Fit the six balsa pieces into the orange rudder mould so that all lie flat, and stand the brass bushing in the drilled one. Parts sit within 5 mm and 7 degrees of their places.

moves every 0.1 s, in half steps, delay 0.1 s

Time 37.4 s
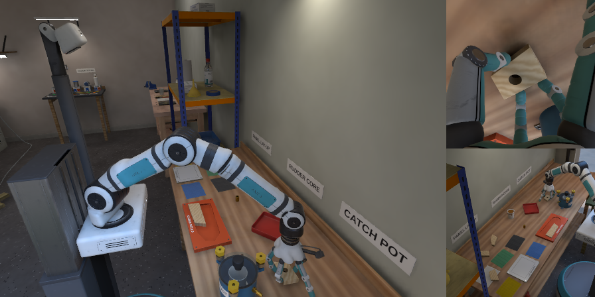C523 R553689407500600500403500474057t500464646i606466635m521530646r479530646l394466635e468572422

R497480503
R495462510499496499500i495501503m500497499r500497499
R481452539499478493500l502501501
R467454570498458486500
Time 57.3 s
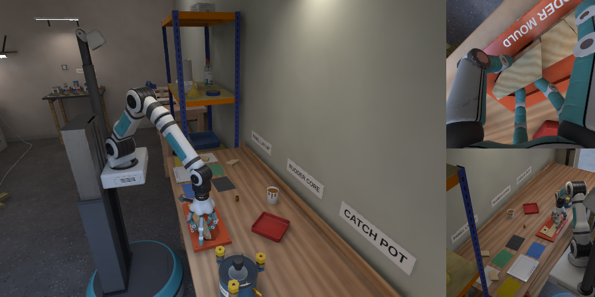C523 R475683461499600500595501530046t500468647i598469640m518525647r482524647l403468640e413554506

R499506501
R496502498
R493500498
R493498498
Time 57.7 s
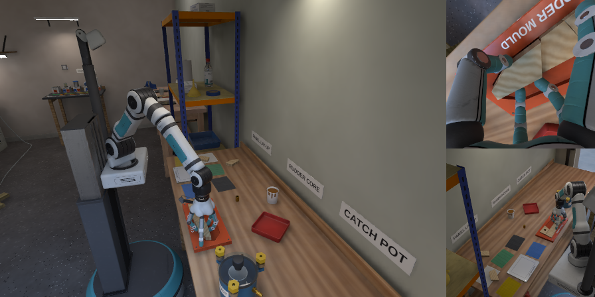C523 R475685461499600500595501530046t500468647i598469640m518525647r482524647l403468640e414555505

hold
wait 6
R496502501
R496504501
R497504500
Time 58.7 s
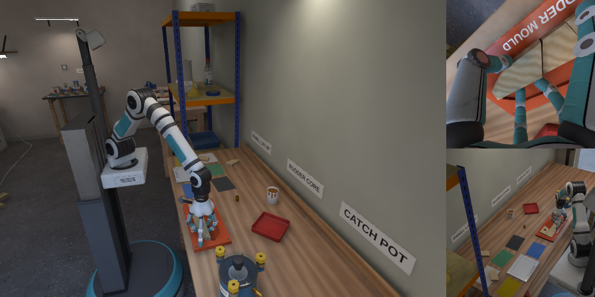C523 R475685461499600500595501530046t500468647i598469640m518525647r482524647l403468640e413555505

hold
hold
hold
R494502500t500503499m500498500r500497500
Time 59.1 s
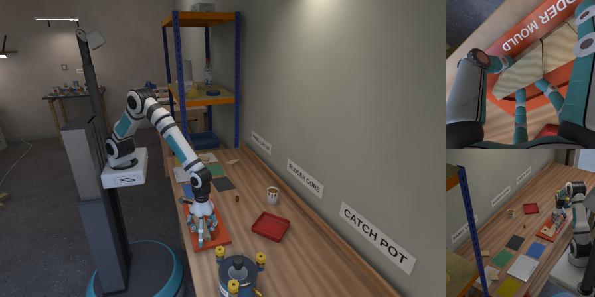C523 R475685461499600500595501530046t500468647i598469640m518525647r482525647l403468640e413555505

Rt500499500m500499500r500499500
Rm501500500r499500500
R496502501m501500499r499500499
Rt500499500
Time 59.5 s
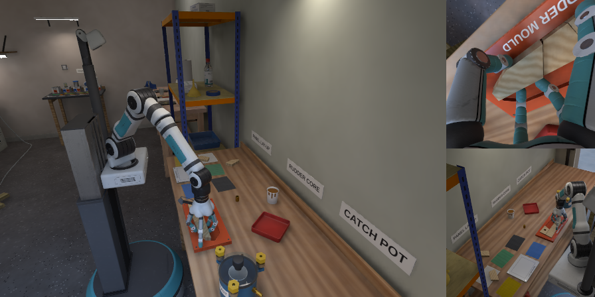C523 R475686461499600500595501530049t500467647i598469640m519526647r482526647l403468640e413555505

R499494501t500499500m501501500r498501500
R497480506t500495500i501500499m503504500r496504500l499500499
R496466517t500490500i508497495m505507500r494507500l492497495
R494462556497496497500t500489500i511496492m506509500r493509500l491497494
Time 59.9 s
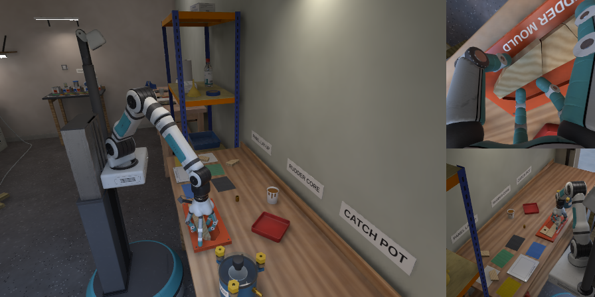C523 R474683461499600500595501530055t500464647i598469640m521528647r480528647l402468640e413554506

R492468596495490491500t500490500i511496492m506509500r493509500l491497494
R488476621492488485500t500495500i508497494r496506500l492497493
R486482628491486481500i505498496l493498494
R486488631491484475500i503499498
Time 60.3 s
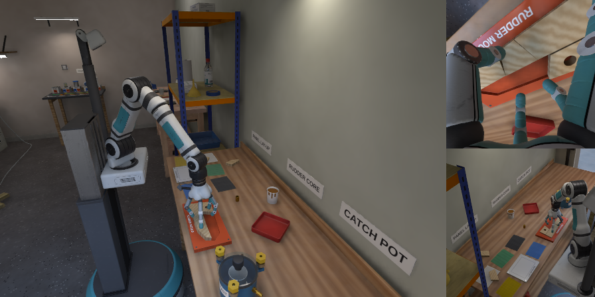C523 R473678482507600496593495537077t500453647i611464631m527537647r473537647l391465632e406545517

R486492628492484473500
R486494628494484473500
R488496630497482476500
R488496630501480480500
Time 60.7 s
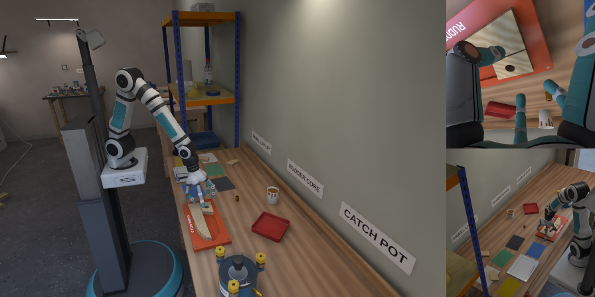C523 R471676509526596492586481548078t500453647i611464630m527538647r473538647l388464629e394537531

R488498630504478486500
R490498630506478492500
R492498631507478499500
R492500631507478502500
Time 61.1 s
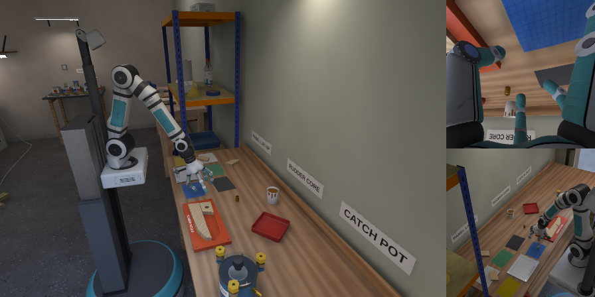C523 R468676537536593498575472560078t500453647i611464631m527538647r473538647l388464629e387534539

R492502631507478502500
R492502631509478498500
R492500631510478496500
R490502633509478498500
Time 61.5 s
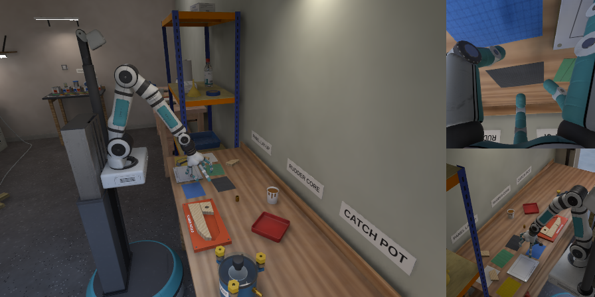C523 R466676565536593508565469570078t500453647i611464631m527538647r473538647l388464629e387534545

R492502634507478502500
R492502634502480509500
R493504633498480518500
R494504634492480524500
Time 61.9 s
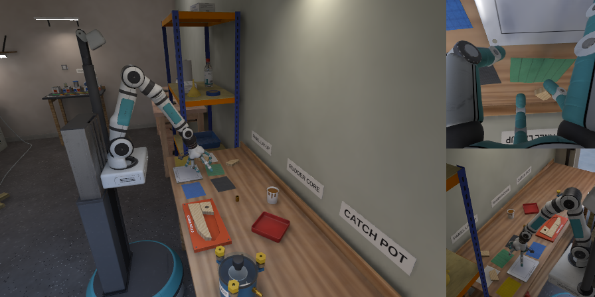C523 R464677593531594515555470578078t500453647i611464631m527538647r473538647l388464629e390536553

R495506631489482526500
R495506629486484526500
R495506626486484526500
R494508619488486522500
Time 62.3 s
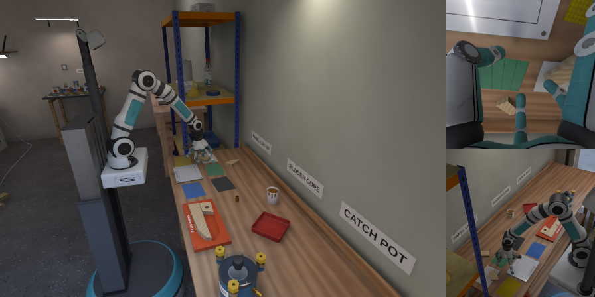C523 R462678621511599508548488587078t500453647i611464631m527538647r473538647l388464629e399543567

R493510609488488516500
R494512589492490510500
R495512566498494504500
R495508537501496501500
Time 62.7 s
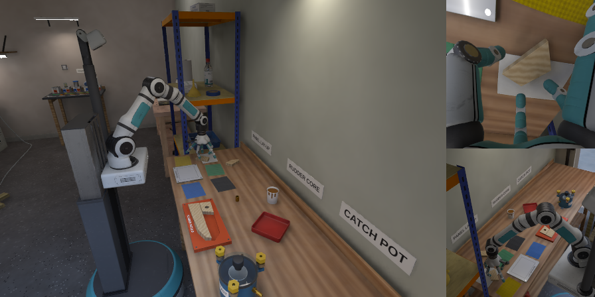C523 R460681642500600500541500591078t500453647i611464631m527538647r473538647l388464629e405554582

R498504515
R498500504
R500498500
hold
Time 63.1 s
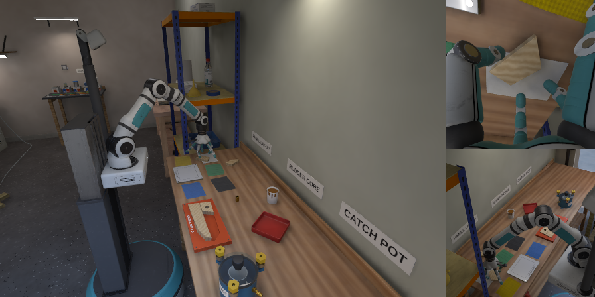C523 R460682646500600500540500592078t500453647i611464631m527538647r473538647l388464629e406556586

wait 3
R499498496
R500496494
hold
hold
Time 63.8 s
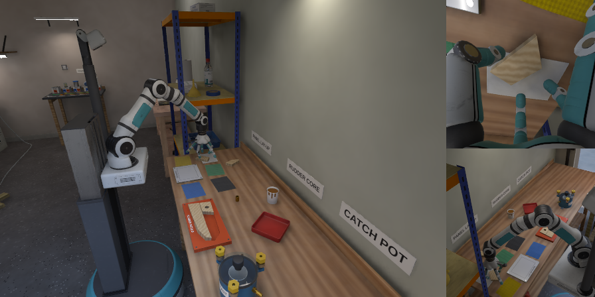C523 R460682646500600501540499592078t500453647i611464631m527538647r473538647l388464629e406556586

hold
R499514499499502499500t500504500m498497500r502497500
R499528496497502500500t500508500m496494500r504494500
R499530496t500510500m494491500r506491500
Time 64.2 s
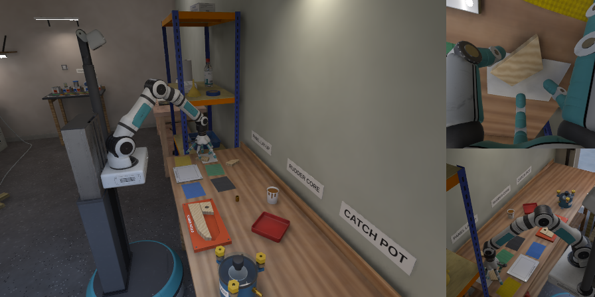C523 R460684646500600500541500591075t500455647i611464631m527537647r473537647l388464629e407557586

R500524497t500511500m493490500r507490500
R497512497t500511500m493490500r507490500
Rt500506500m497495500r503495500
R497498497t500504498i500500499m498497498r502497498l502500502
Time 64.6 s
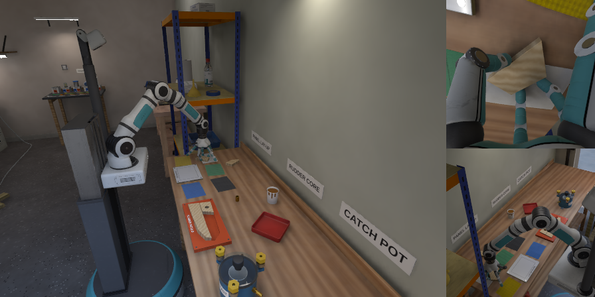C523 R460689645500600499541501591053t500466648i611464631m520528648r480528648l388464629e408559588

Rt500504497i497501502l504501504
Ri496501504l506502505
Ri497501503m499497499l506502505
Rr501497499l506502505
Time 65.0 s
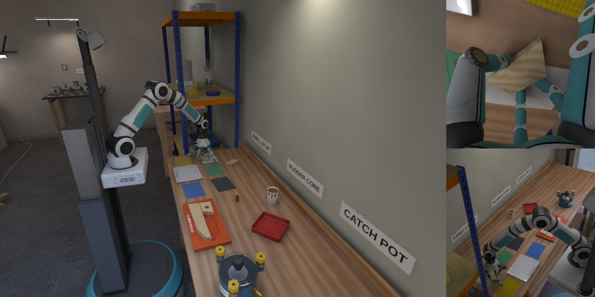C523 R460689645500600499541501591052t500466646i606465635m520528646r480528646l391464632e408559588

Ri498501501l506502505
R500496497l506502504
R500484494
R501470483501502499500
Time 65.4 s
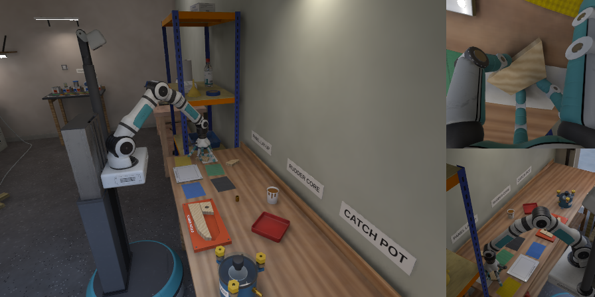C523 R460688645500600499541501591053t500466646i601467639m520528646r480528646l399467639e408559588

R504470442504506496500l502501501
R511478401507510493500
R512484379511514488500
R512486376512516484500
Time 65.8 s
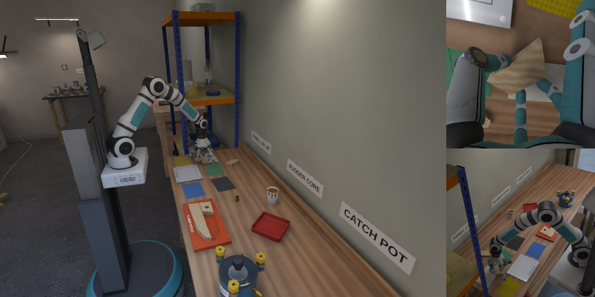C523 R462683631504600503546495589053t500466646i600468640m520528646r480528646l401468640e406552580

R512486373514516479500
R512486373514518477500
R511488372514520477500
R511488372511522477500
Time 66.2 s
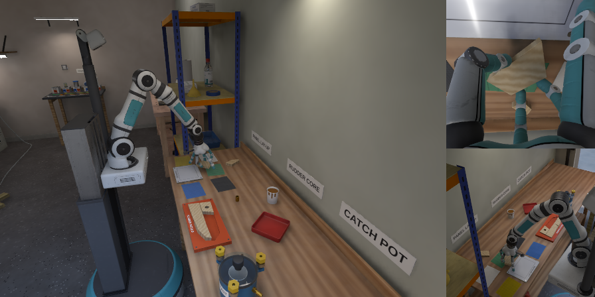C523 R466681605520597513555478581053t500466646i600468640m520528646r480528646l402468640e400542564

R512488370505522479500
R514488372504522483500m500496499r500497499l501500501
R515488371499524490500
R517488369497524494500
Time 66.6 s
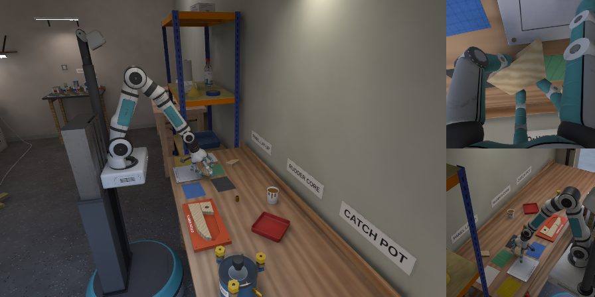C523 R469679578535593513563466570053t500466646i600468640m520528646r480528646l402468640e393537551

R518488368496524496500
R517490366494526497500
R517490366494526497500
R517492366494524500500
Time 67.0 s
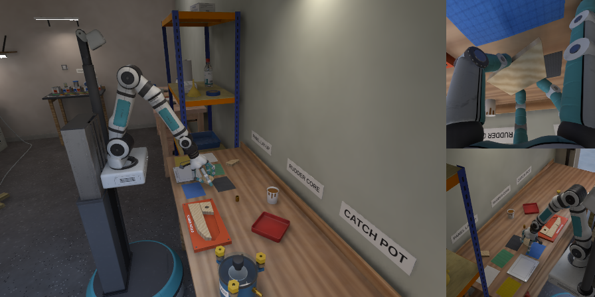C523 R473676551540592504574465558053t500466646i600468640m520528646r480528646l403468641e390535543

R518492368494524511500
R521492368496524522500
R521492368498522531500
R519496372499520538500
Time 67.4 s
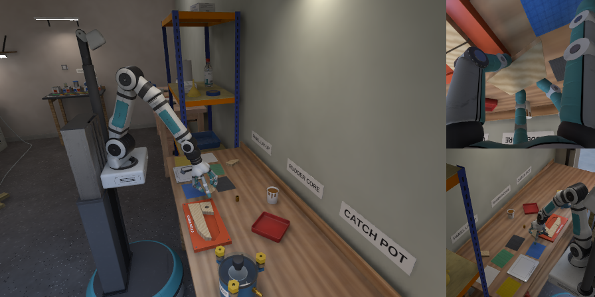C523 R477675523530595496586475545053t500466646i600468640m520528646r480528646l403468641e393536537

R519498375501520540500
R521498376502520538500
R519502381504516534500
R517508390504514529500
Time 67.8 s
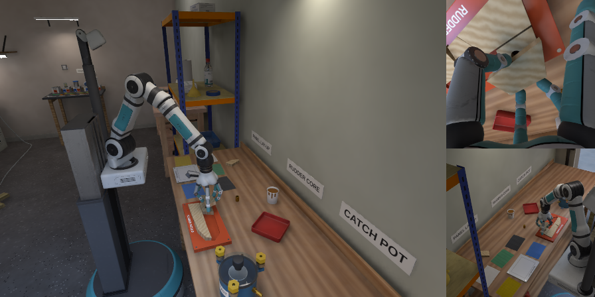C523 R480675497503600496595499532053t500466646i600468640m520528646r480528646l403468641e405543527

R512514411503512519500
R508516437501508510500
R503514465500504503500
R501508486r499497500
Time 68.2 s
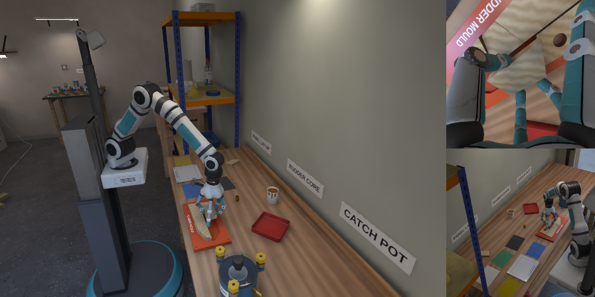C523 R483678480490599499596510525053t500466646i600468640m520528646r480528646l403468641e416552516

R499502496
hold
hold
hold
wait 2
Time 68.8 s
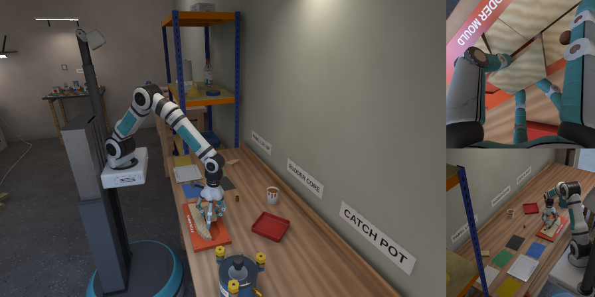C523 R483679479490600498596510525053t500466646i600468640m520528646r480528647l403468641e417553515

R498498504
hold
hold
hold
R497506500499500499500
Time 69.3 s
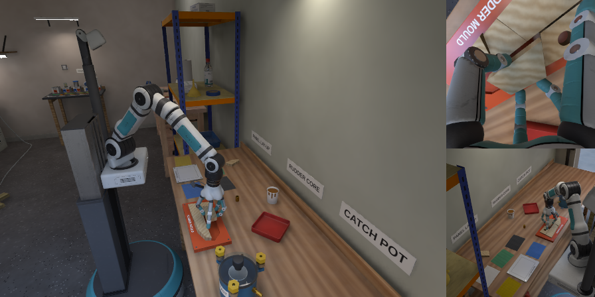C523 R483679480490600498596510525053t500466646i600468640m520528646r480528647l403468641e417553515

R499512501
R497514503499502499500
R499512501
R496510501
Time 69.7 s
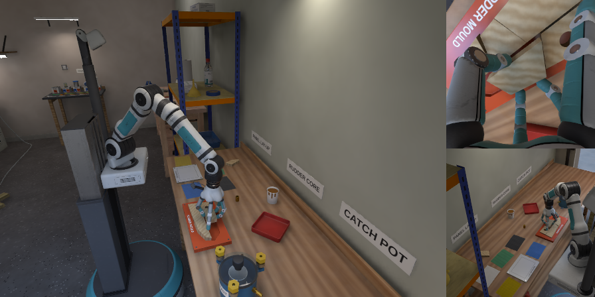C523 R483682480491600498597509524053t500466646i600468640m520528646r480528647l403468641e418554515

R494508503
R494506503
R496506501
R496504501
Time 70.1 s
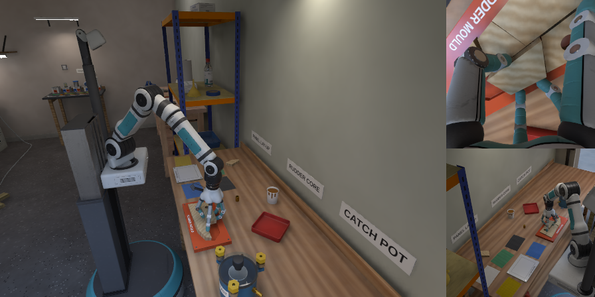C523 R482684480491600498597509524053t500466646i600468640m520528646r480528647l403468641e418554515

hold
R499498501
hold
R499498501
hold
Rt500503499i504499497m499498499
Rt500501500i501500499m500499500r500499500
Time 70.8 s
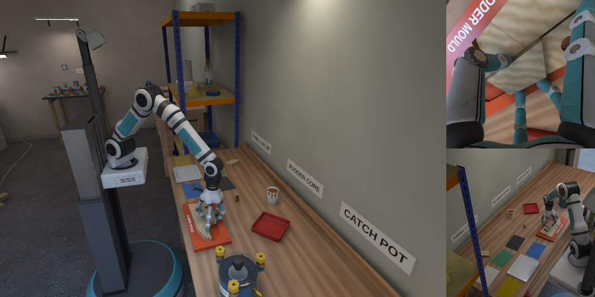C523 R482685480491600498597509524053t500466646i600468640m520528646r480528647l403468641e419554515

R497500500t500499500i501500500m501500500r500501500
Rm501501500
Rt500499500i502499499m501501500r499501500
R499498501t500499500m501501500r498501500
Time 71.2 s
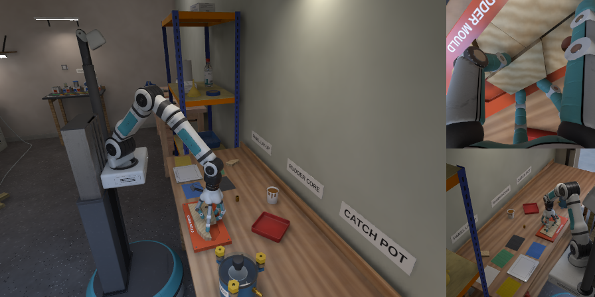C523 R482685480491600498597509524055t500464646i599468641m521529647r480529647l403468641e419554515

R499494501t500497500m502502500r497503500
R496478498t500494500i504499497m503504500r497504500l495498497
R492464497497498494500t500496500i506498496l490497493
R482464489493498477500i511496491l488496491
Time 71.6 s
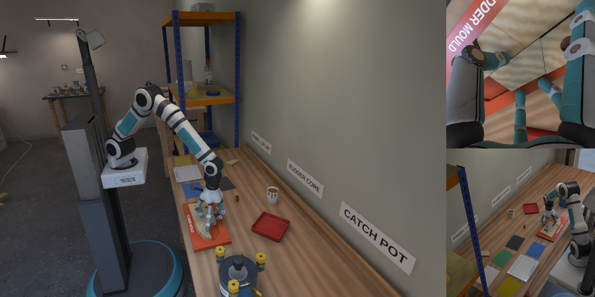C523 R482683480491600498597509524061t500461647i599468641m522531647r477531647l402468640e418554515

R470472481488500460500i508497493l490497492
R452478471491500457500i506498495
R445484463498498464500i505498495l496499497
R455494465511498474500
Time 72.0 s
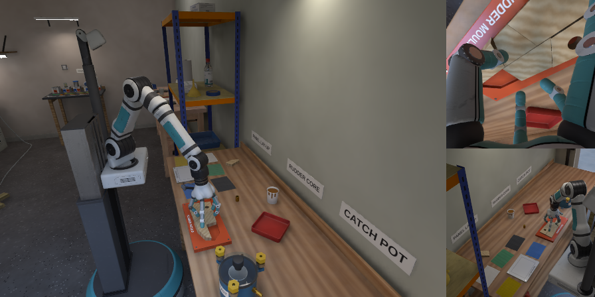C523 R477677476515599492596488525066t500459647i609465633m524533647r476533647l389464631e404544518

R469502474522498480500
R478508482525496483500i504499496l498499498
R484514488521496484500i504499496l498499498
R489514491515496489500
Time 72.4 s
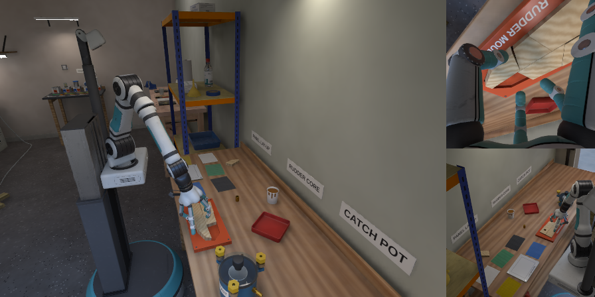C523 R470677471531595504592469524066t500459647i609464633m524533647r476533647l389464631e398543513

R496508496507498493500
R500504500
hold
hold
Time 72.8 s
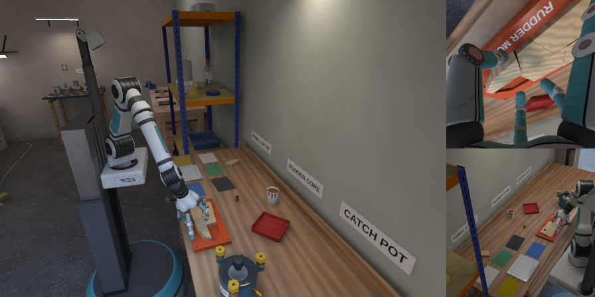C523 R469679469536593511590462523066t500459647i609464632m524533647r476533647l387463629e398544509

hold
R504504502
R510510502
R513510502
R511504503
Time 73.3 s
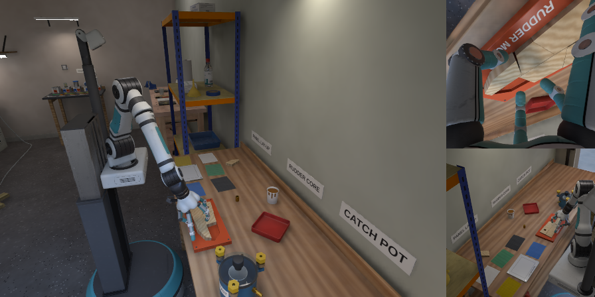C523 R470681470536593511590462523066t500459647i609464632m524533647r476533647l387463629e399545508

R510502502
R508500500
R507500499
R506498500
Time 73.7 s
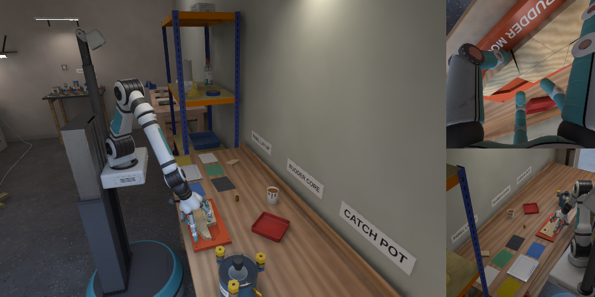C523 R472682470536593511590463523066t500459647i609464632m524533647r476533647l387463629e401546507

R504500502
R501502501
R497500500
R493498498
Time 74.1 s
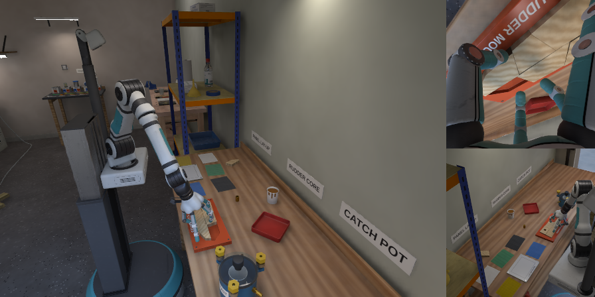C523 R473682470536593511590463523066t500459647i609464632m524533647r476533647l387463629e402547507

R490496498
R489492499
R492492500
hold
